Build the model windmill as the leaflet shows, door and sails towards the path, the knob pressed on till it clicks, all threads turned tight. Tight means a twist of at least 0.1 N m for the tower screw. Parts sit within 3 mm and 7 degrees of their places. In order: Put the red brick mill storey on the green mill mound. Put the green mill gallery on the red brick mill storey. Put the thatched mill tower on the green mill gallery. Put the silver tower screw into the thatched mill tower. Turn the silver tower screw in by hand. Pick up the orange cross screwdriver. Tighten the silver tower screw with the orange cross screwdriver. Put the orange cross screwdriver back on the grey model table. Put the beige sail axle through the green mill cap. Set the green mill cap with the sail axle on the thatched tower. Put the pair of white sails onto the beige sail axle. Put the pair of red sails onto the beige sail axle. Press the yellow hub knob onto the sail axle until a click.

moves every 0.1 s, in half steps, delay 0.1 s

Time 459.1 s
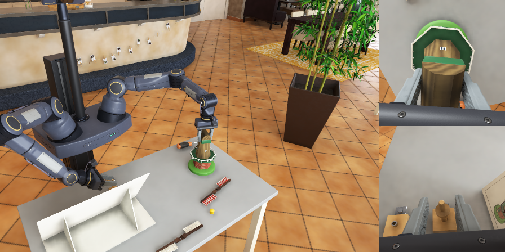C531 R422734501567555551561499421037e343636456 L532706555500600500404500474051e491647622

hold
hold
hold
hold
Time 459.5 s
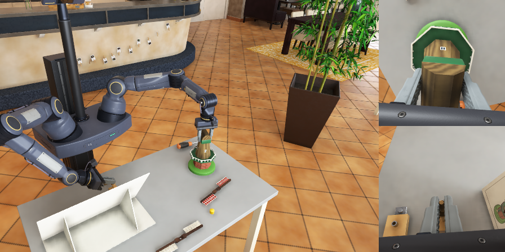C531 R422734501567555551561499421007e343636456 L532706555500600500404500474051e491647622

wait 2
R497488500
R499474501
R501458504499500501500
R507448510494498500500
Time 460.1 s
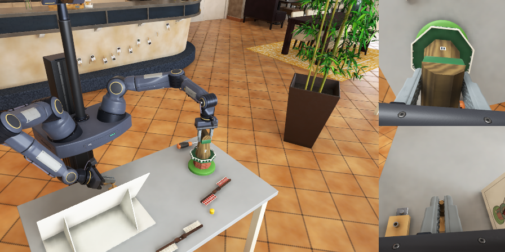C531 R422732501567555551561499421006e343634457 L532706555500600500404500474051e491647622

R530452532482492502500
R554464559466486503500
R570476574456482505500
R574484575452484503500
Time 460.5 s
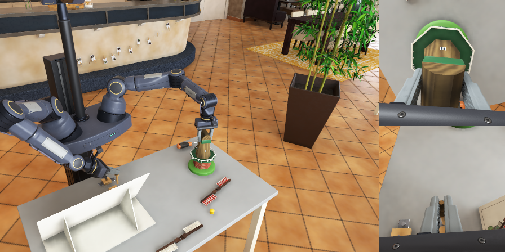C531 R429723508563562546565490425006e348624461 L532706555500600500404500474051e491647622

R576486577450486499500e578546495
R579482577450488496500e603538512
R583480575452490492500
R580480573455492489500
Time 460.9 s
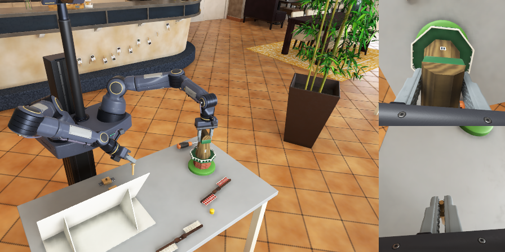C531 R446719524558576528573466441006e366630462 L532706555500600500404500474051e491647622

R579480574455494486500
R582478577455494484500
R581478574456496482500e614500606
R583476575457498478500e603504615
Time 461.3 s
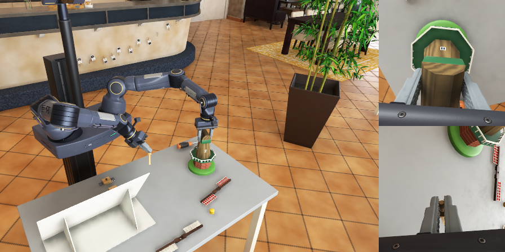C531 R464715540564577505572442461006e394630478 L532706555500600500404500474051e491647622

R584476577460498475500e591508622
R584474577462500474500e575512626
R583472575463500472500e562518628
R583472575466500469500e551524628
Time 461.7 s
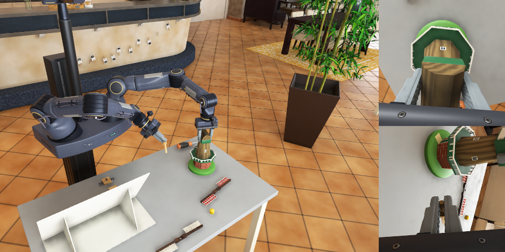C531 R482710557576563485561423482006e414631504 L532706555500600500404500474051e491647622

R583472575467502468500e538528627 L497500500
R579472574470502468500e528538623
R566476561477502472500
R546482542484502479500
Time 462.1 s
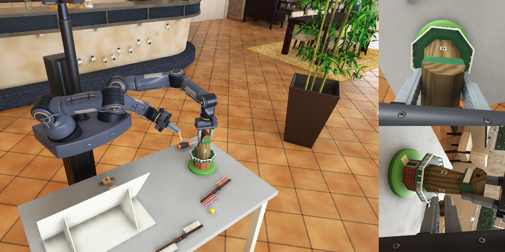C531 R500705574587539471542409502006e423637532 L532706555500600500404500474051e491647622

R523490520491500489500
hold
hold
R499498496
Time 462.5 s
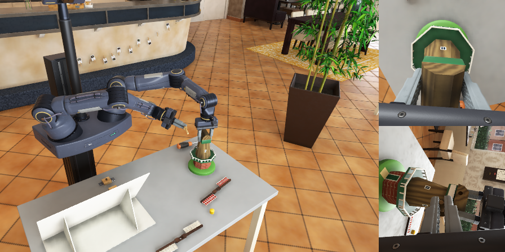C531 R507702580590528468533406509006e424641541 L532706555500600500404500474051e491646622

hold
hold
R497498497
hold
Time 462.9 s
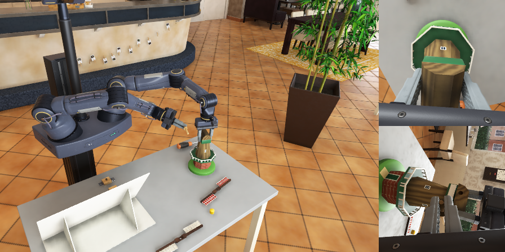C531 R507702580590529468533406509006e424641541 L532706555500600500404500474051e491646622

hold
hold
R510496501
R524492507
R538490512
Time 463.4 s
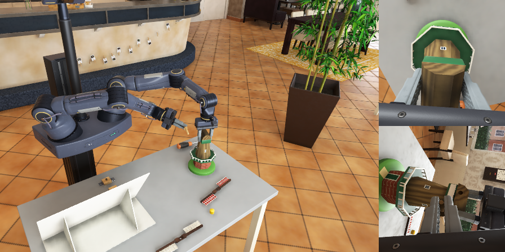C531 R508702579590529468533406509006e424641541 L532706555500600500404500474051e491646622

R550488515
R557486516500498497500
R554486516
R543488511
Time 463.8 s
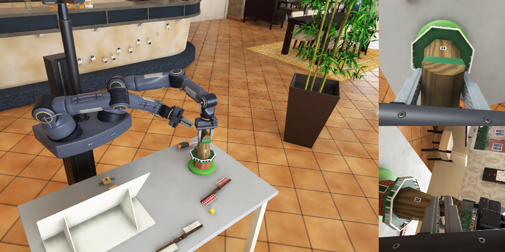C531 R518700582590528468533406509006e424645546 L532706555500600500404500474051e491646622

R528490505
R513494498
R503498494
R500498492
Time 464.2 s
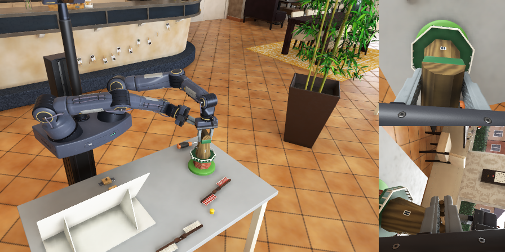C531 R526699584591528468532406509006e424648550 L532706555500600500404500474051e491646622

R498498490
R499498493
hold
hold
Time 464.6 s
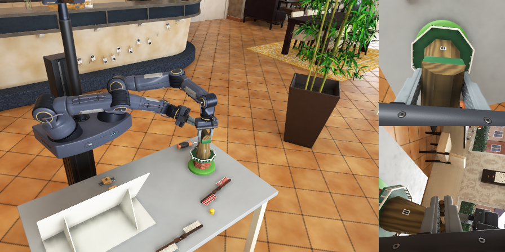C531 R526699582591528469532406509006e424648549 L532706555500600500404500474051e491646622

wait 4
R496498501
hold
hold
hold
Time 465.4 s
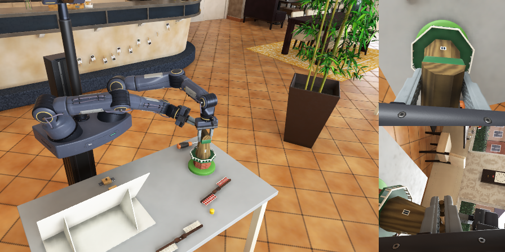C531 R526699582591528469532406509006e424648549 L532706555500600500404500474051e491646622

R503498480
R508496460
R511496452 L497500500
R509498456499500501500
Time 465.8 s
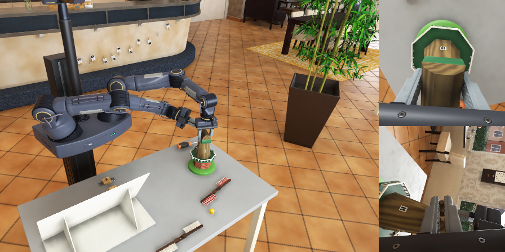C531 R527699577591528469532406509006e425648546 L532706555500600501404500474051e491646621

R505498466
R503498480
R500496489
R500496492
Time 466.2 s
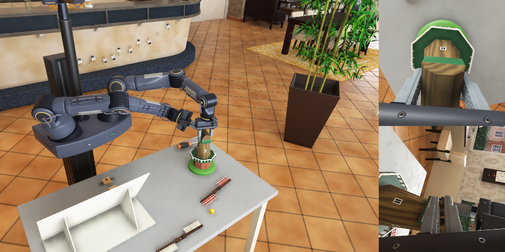C531 R529699571591528468533406510006e425647541 L532706555500600500404500474051e491646622

hold
hold
R497498497501500499524
hold
hold
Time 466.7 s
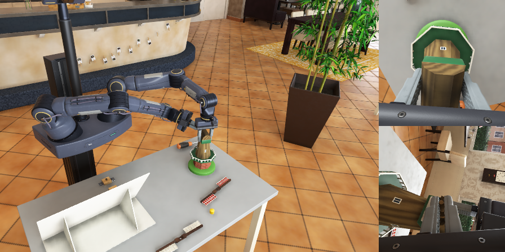C531 R529699571591528469532406509006e425647541 L532706555500600500404500474051e491646622

hold
hold
hold
hold
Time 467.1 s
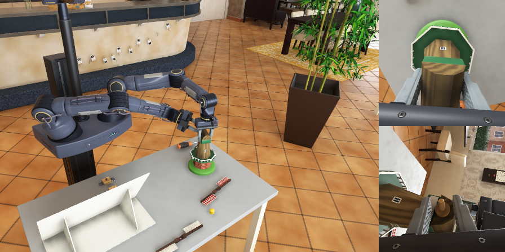C531 R529699570591528469532406509030e425647540 L532706555500600500404500474051e491646622

hold
R490494502
R480492506
R465488510
R451484516
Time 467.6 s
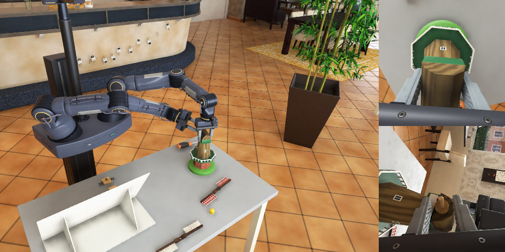C531 R527698571591528469532406509030e425645540 L532706555500600500404500474051e491646622

R444480518
R442482519
R449484518
R459486513
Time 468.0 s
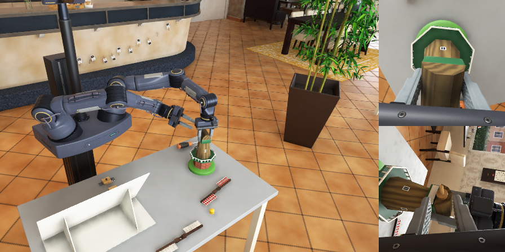C531 R515694575591528469532406509030e423638538 L532706555500600500404500474051e491646622

R473490507
R487494502
hold
R497500500
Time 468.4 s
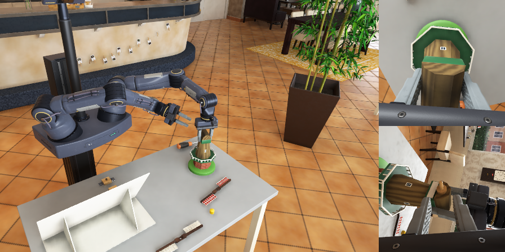C531 R511693576591528469532406509030e422635538 L532706555500600500404500474051e491646622

hold
hold
L497500500500500500522
hold
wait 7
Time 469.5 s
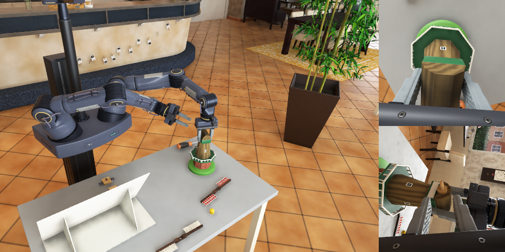C531 R511693576591528469532406509030e422635538 L532706555500600501404500474061e491647622

hold
L497494500
L497484500
L497472500
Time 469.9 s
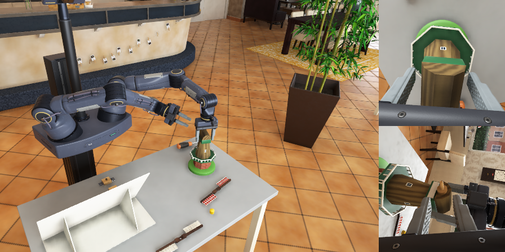C531 R511693576591528469532406509030e422635538 L532706555500600500404500474073e491647622

L497454500
L497442500
L496436499
L496438499
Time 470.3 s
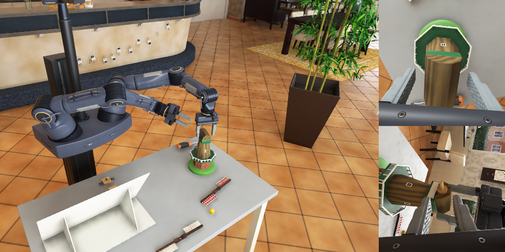C531 R511693576591528469532406509030e422635538 L532698555500600500404500474073e490642621

L497450500
L497462500
L497480500
hold
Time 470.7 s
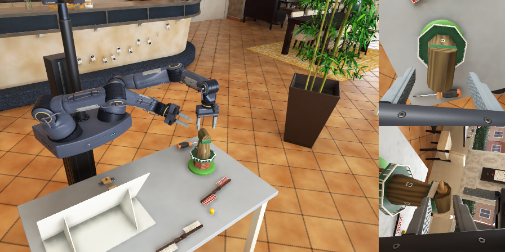C531 R511693576591528469532406509030e422635538 L532687555500600500404500474073e489637620

hold
R483494483
R466488464e492480459
R448482438e485468438
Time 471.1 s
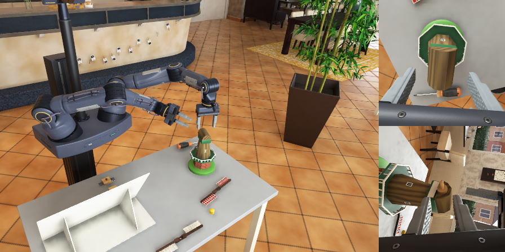C531 R510693575591528469532406509030e422634537 L532686555500600500404500474073e489636620

R435480426e478460425
R430478417
R430476417
R430478417
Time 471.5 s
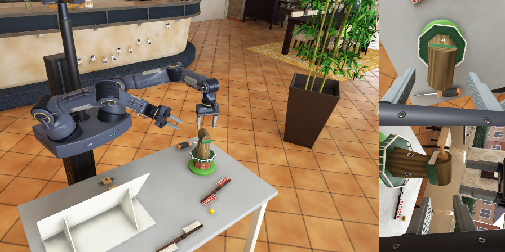C531 R498689561591528469532406509030e417626522 L532686555500600500404500474073e489636620

R431478419
R430478417
R430478417
R431478419e438466434
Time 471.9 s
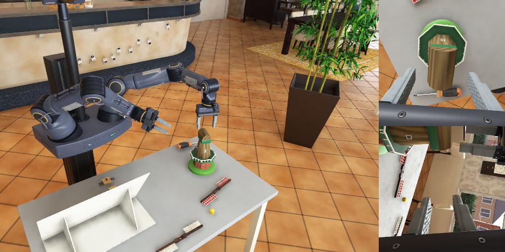C531 R483684543591528469532406509030e407616507 L532686555500600500404500474073e489637620

R431478419e433468437
R443482433e440472453
R458486454e454480469
R479492476
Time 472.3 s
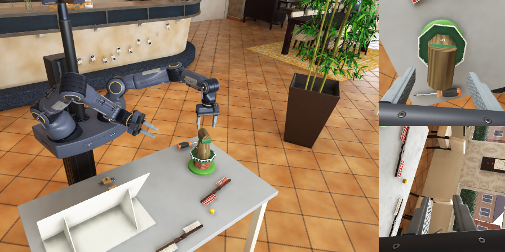C531 R469680527591528469532406509030e393609494 L532686555500600500404500474073e489637620

hold
hold
hold
B501500499
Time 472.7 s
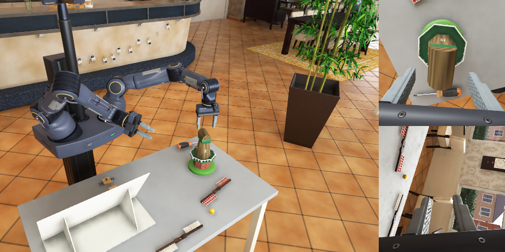C531 R467680524591528469532406509030e390607492 L532686555500600500404500474073e489637620

B506505491
B515513477
B526521461
B535528448
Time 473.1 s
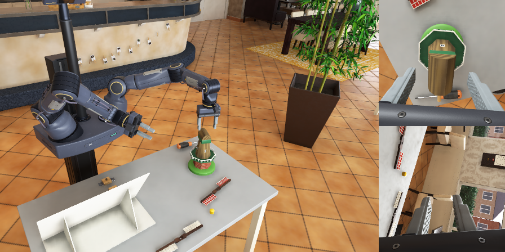C531 R468679521590528466532406508030e391607491 L534686549501600500403501477073e494637616

B542533438
B546536431
B546535431
B543533436
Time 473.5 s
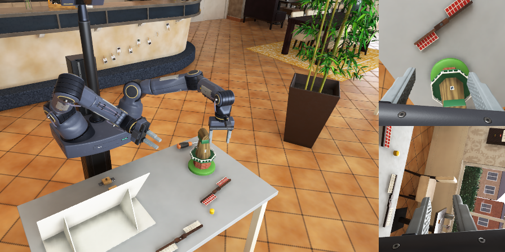C531 R477680501582528451534406502030e396608486 L548687517500600500400500494073e519637590

B538529443
B529523456
B519515471
B508507488
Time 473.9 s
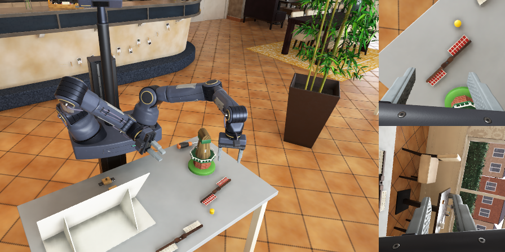C531 R482680481573528438534406497030e399607480 L554687485500600501401500511073e538636562

hold
hold
hold
hold
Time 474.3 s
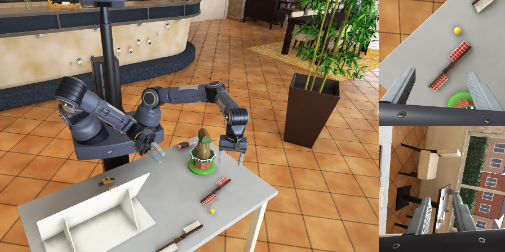C531 R482679479572528436533406496030e399607479 L554686482500600500401500513073e540636559

hold
hold
hold
L496500499500502500500
L489512492497508506500
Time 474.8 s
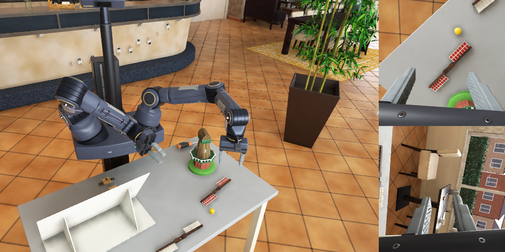C531 R482680479571528436534406496030e399607479 L554686482500600500401500513073e540637558

L477532478493516513500e501518487
L463554464489528520500e500524480
L447570448483538526500e498536473
L436584437475544531500e498550470
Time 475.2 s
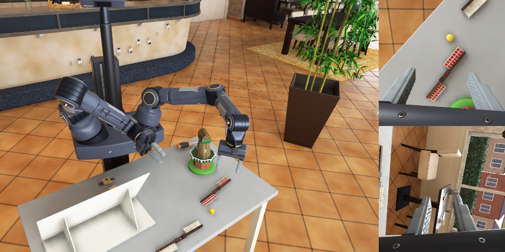C531 R482680479571528436533406496030e399607479 L550693477491600497404492525073e540640556

L426592430468546533500e495554468
L420594427462544530500e494560466
L420594427458540526500e491560466
L424588432456534522500e490562468
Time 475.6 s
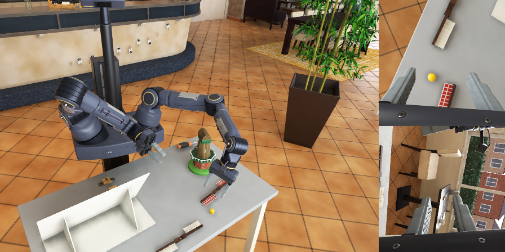C531 R482680478571528436534406496030e399607479 L535713463465592483421481558073e539651549

L436578440459528516500e485556469
L444570448463522512500e484554470
L456558457469514506500e486544478
L470540471477508503500e489530486
